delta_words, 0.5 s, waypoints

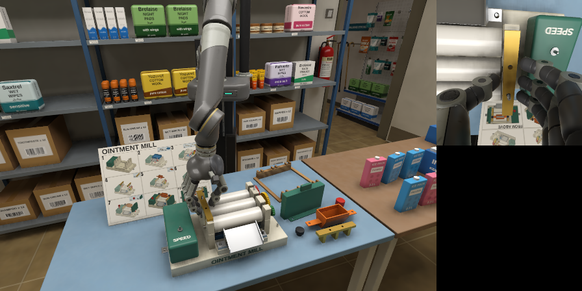R -60 497 625, -8 100 -2, -95 -8 -29, 27, tips 0 -26 176, 30 24 178, 0 24 179, -30 24 178. Base. Camera 664, -1 43 90, 100 3 0

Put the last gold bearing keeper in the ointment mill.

R right 53 up 68 away 1 tipaway 1 ccw 15 tipright 1 open 46t500477500i500523500m500523500r500523500 B500500500
